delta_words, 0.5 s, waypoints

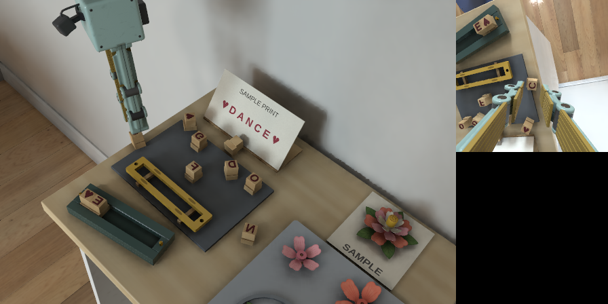R -131 655 650, 16 97 -18, -40 23 89, 35. Camera 727, 5 76 65, 100 -7 0

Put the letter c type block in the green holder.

R right 4 down 26 near 5 ccw 1 tipright 1
